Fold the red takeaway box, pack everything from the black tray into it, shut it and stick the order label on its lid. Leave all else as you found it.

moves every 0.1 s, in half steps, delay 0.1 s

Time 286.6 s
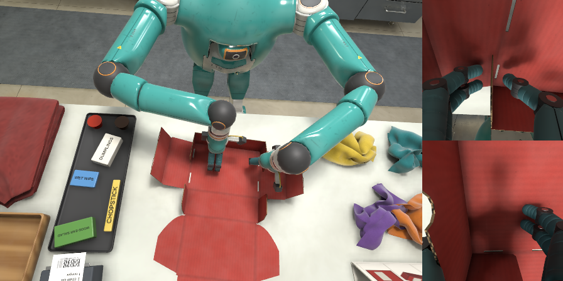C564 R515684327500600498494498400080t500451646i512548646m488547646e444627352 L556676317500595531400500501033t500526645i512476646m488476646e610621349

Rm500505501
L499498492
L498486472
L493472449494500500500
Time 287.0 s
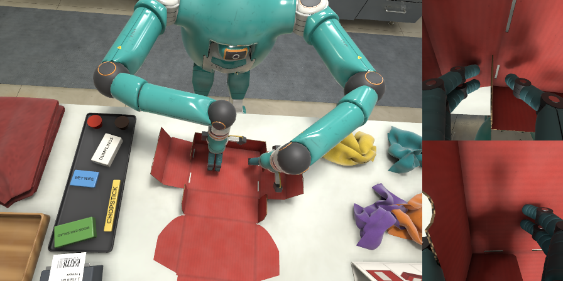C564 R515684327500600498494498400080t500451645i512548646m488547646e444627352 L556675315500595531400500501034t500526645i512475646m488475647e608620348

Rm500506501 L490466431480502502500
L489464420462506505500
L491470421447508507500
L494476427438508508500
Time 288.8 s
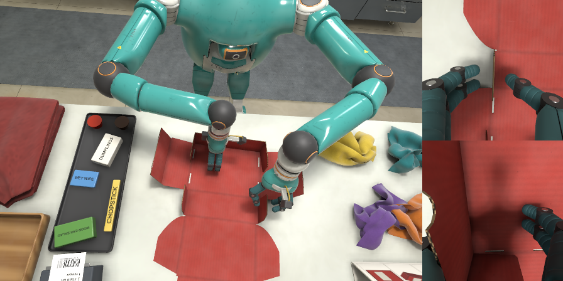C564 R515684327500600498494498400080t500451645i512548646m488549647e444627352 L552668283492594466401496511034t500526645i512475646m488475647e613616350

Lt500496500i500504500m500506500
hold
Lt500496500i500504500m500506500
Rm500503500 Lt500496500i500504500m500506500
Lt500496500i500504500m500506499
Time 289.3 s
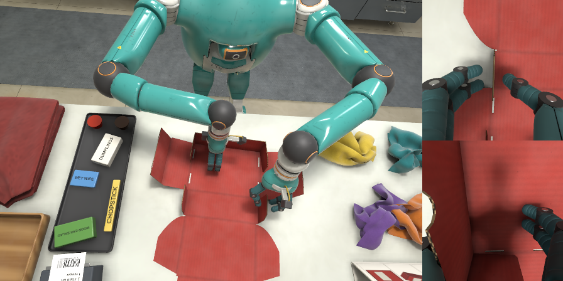C564 R515684327500600498494498400080t500451645i512548646m488549647e444627352 L552668283492594466401496511023t500521645i512479646m488482647e613616350

Lt500496500i500504500m500506499
Rm500503501 Lt500496500i500504500m500505500
Lt500496500i500504500m500504500
Lt500496500i500504500m500504500
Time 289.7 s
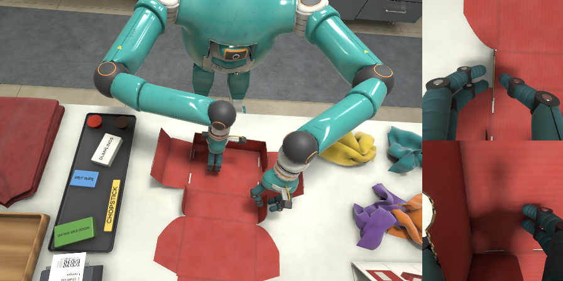C564 R515684327500600498494498400080t500451645i512548646m488549646e444627352 L552668283492594466401496511012t500516645i512485646m488489646e613616350

Lt500496500i500504500m500505500
Lt500496500i500504500
Rm500502501 Lt500496500i500504500m500505500
Lt500496500i500505500
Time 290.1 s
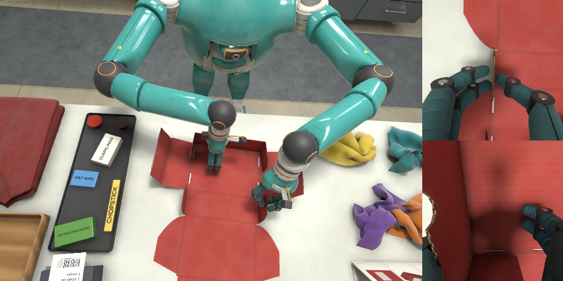C564 R515684327500600498494498400080t500451645i512548646m488549646e444627352 L552668283492594466401496511003t500511645i512489646m488493647e613616350

Lt500496500i500505500
Lt500501500i500505500m500500499
Lt500499500i500500499m500502499
Lt500494497i500503498m500506497
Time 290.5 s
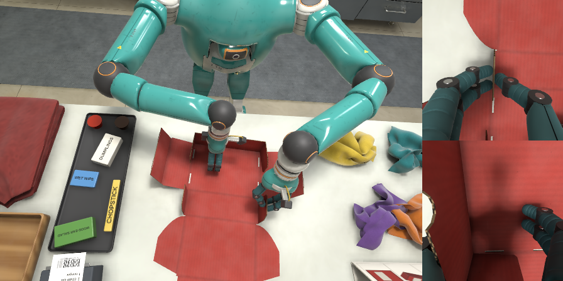C564 R515684327500600498494498400080t500451645i512548646m488549647e444627352 L552668283492594466401496511001t500511646i512493646m488494647e613616350

Lt500487494i500507496m500510496
Lt500485493i500510496m500512495
Rt500502500 Lm500512495
L500500503493500499500e513492506
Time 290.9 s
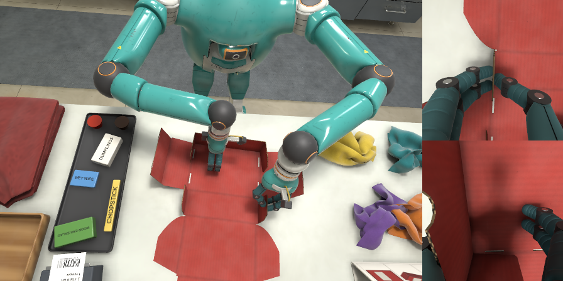C564 R515684327500600498494498400080t500451645i512548646m488548647e444627352 L552668283493594466401496511000t500508645i512494646m488495646e613616350

Re503500500 L499498510483500501500e529488512
Rm500502501 L503496518473500504500
L503496521468500504500
L504498527464502506500
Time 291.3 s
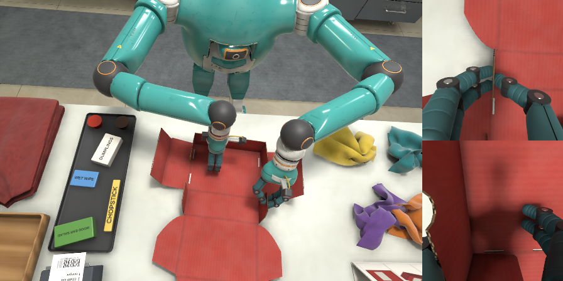C564 R515684327500600498494498400079t500452645i512548646m488548647e444626353 L552667286491586449401497511000t500508645i512494646m488495647e621614354

Rt500500501 L503498531461502506500
L503500534464500506500
Rm500501500 L501500535473500504500
R498514499504500501500t500499500 L501502533485502503500
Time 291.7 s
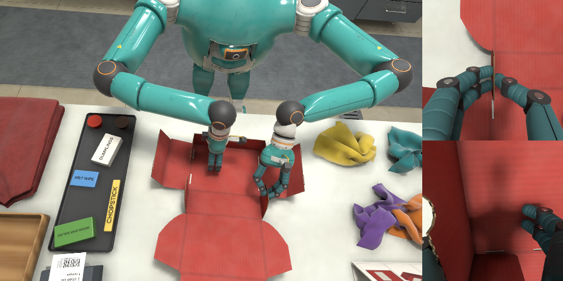C564 R516683327500600498495498400079t500452646i512548646m488548647e444626352 L553667293488568428401497513000t500508645i512494646m488495647e629617358

L503506531493502502500
Rm500502501 L503508531497502500500
Rt500499500 L503512531498502499500
Ri500501500m500503501 L504516529498502499500
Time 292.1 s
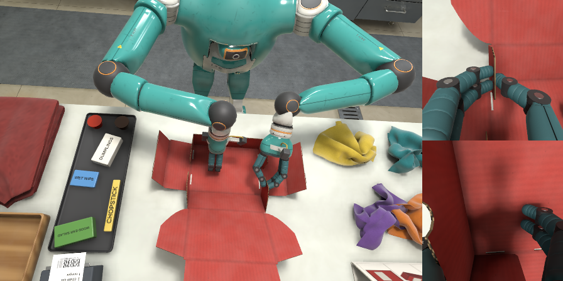C564 R516684327500600498495498400079t500451646i512548646m488547646e444626352 L554668299487565425401497514000t500509645i512494645m488495647e632619360

L504520527
L503522524501502498500e503502503
L503522521
L503522515500500497500
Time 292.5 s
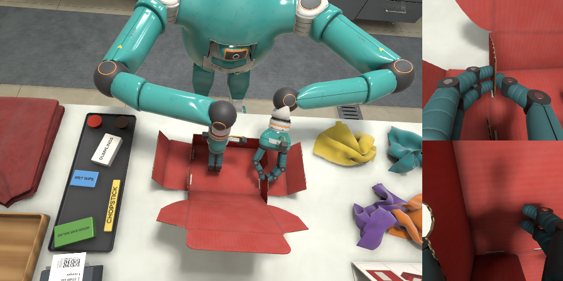C564 R516684327500600498495498400080t500451646i512548646m488547646e444627352 L554671304487564424401498515000t500509645i512494645m488495647e634620360

L502522513
L501518508
Rm500504501
hold
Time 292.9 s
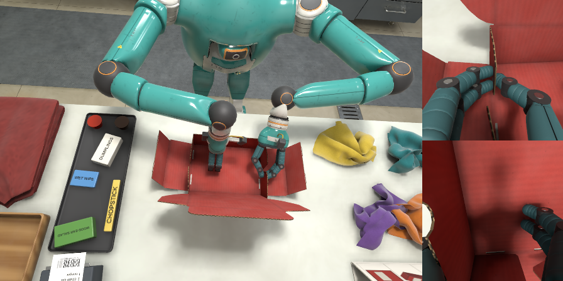C564 R516684327500600498495498400080t500451646i512548646m488548646e444627352 L554673306487563423401498515000t500509645i512494645m488495647e634621360

hold
L502518504498496496500
L499526510495492493500
L500532513494490495500
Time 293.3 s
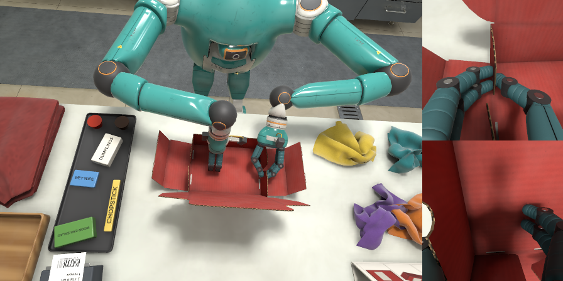C564 R516684327500600498495498400080t500451646i512548646m488548647e444627352 L554675308492560421401501511000t500509645i512494645m488495647e632624359

L499528510494490495500
L500520506497494495500
hold
Rt500499499 L502514501501498498500
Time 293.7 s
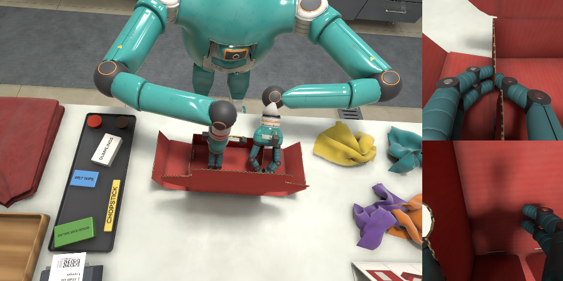C564 R516684327500600498495498400080t500451646i512548646m488548647e444626352 L554677309495558419400503508000t500509645i512494645m488495647e629626357

hold
hold
L500514500496500499500
Rt500501501 L499514502493500499500
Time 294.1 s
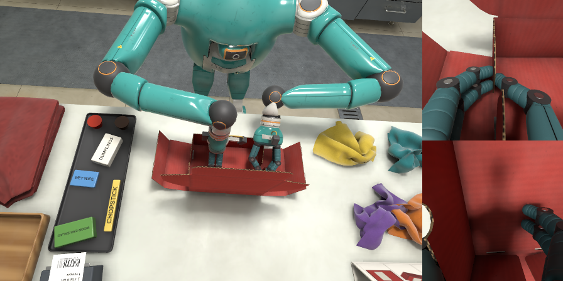C564 R516684327500600498495498400082t500450645i512548646m488548647e444626352 L554677309495558419400502508000t500509645i512494645m488495647e630627358

L500514503494498498500
hold
hold
Rt500502500 L499516502494500498500
L499518502
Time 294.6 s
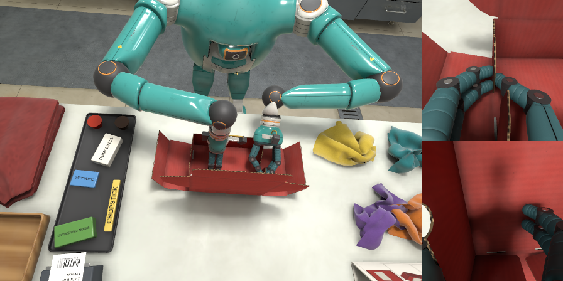C564 R516684327500600498495498400082t500450645i512548646m488548647e444626352 L554677309495557418400502508000t500509645i512494645m488495647e630627358

L500518503494498498500
hold
hold
R497486503t500502501 Lt500483491i500511495m500514493
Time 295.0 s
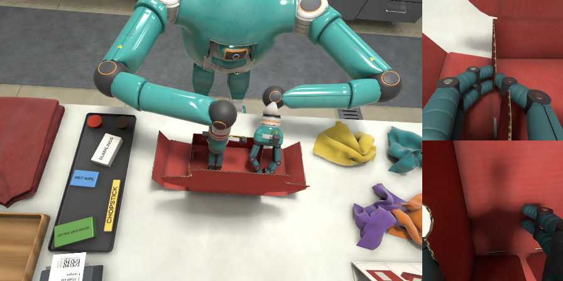C564 R516683327500600498495498400081t500451645i512548646m488550647e444627352 L554677309494556418400501508000t500509645i512494645m488495647e630627358

R497456510m500502501 Lt500476485i500517491m500520489
R498420512m500499500 L501512498t500475484i500518490m500521488
R495402512503506497500t500499500m500497499 Lm500522488
R479402506505526488500 Lt500475485
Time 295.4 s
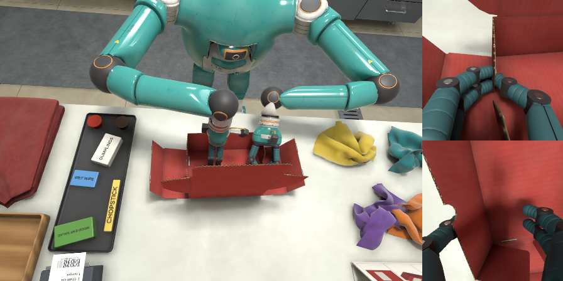C564 R515668329501600499493499400080t500452646i512548646m488550647e443619353 L554678309495554416400502508000t500508644i512494645m488495646e629629357

R457412501507548480500
R440428494508566472500
R432446490509576471500e408484553
R425458489510580469500e407488563
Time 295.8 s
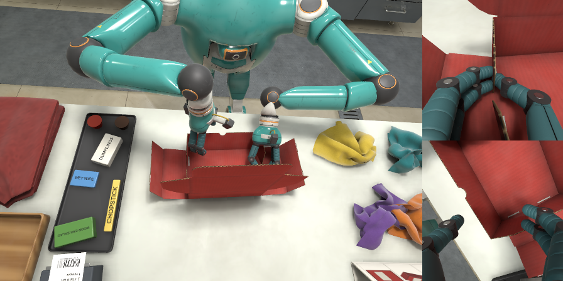C564 R503652328519598500449510415080t500451646i512548646m488548646e427614361 L554678309495554416400503507000t500508644i512494645m488495646e629629357

R419468487509578468500e407496573
R406494484507574470500e406502586 L501506498
R396518480508570472500
R396526480509566474500
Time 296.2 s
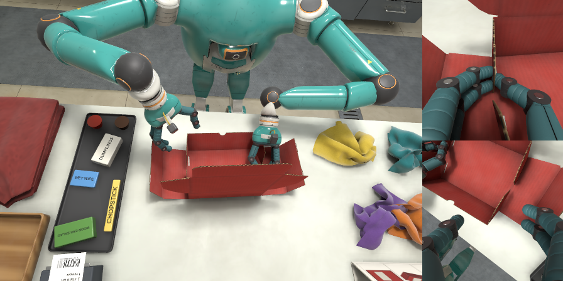C564 R484650324538592488415530457080t500451646i512548646m488548646e407614380 L554678309495554416400503507000t500508644i512494645m488495646e629629357

R405526482507558477500
R424522485504546483500
R447516489503534487500
R472508492501518493500
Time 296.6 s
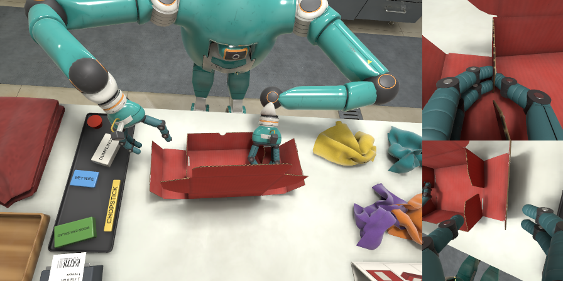C564 R466655321545586476411545493080t500451646i512548646m488548646e397613395 L554678309495554416400503507000t500508644i512494645m488495646e629629357

R491504498
hold
hold
R527498512495504512500t500503499i500495500m500495500
R556496527489508525500t500511499i500488500m500488500
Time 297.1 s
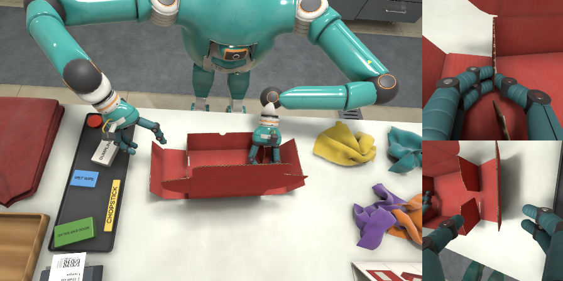C564 R466655321544586475410544494080t500451646i512548646m488548646e397612396 L554678309495554416400503507000t500508644i512494645m488495646e629629357

R578494538484510534500i500488500m500488500
R589494541482512537500t500509500i500488500m500488500e545492425
R591498538480512538500t500511500i500488500m500488500
R586508531479512537500t500511500i500489500m500490500
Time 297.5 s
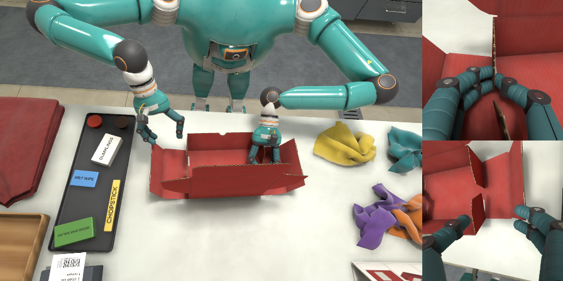C564 R485654330514590459401514497051t500464645i512533646m488532647e407611380 L554678309495554416400503507000t500508644i512494645m488495646e629629357

R554534504482510524500t500506500i500495500m500495500
R521562478489504509500t500504500i500497500m500496500
R505566470496502502500t500503500i500497500
R502556470t500511497i500491498m500491498
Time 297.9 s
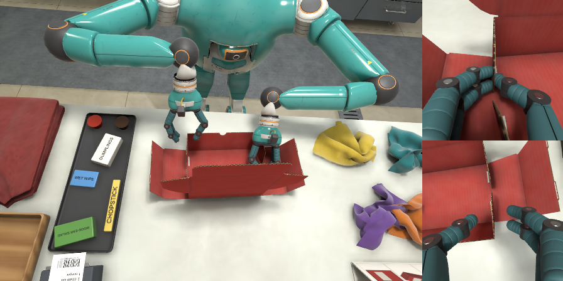C564 R493663328502587450400503501038t500471645i512527646m488526647e417617368 L554678309495554416400503507000t500508644i512494645m488495646e629629357

R501546474t500503500i500498500m500498500
R500538479t500499501i500502501m500502501
R499522486i500504501m500504501
hold
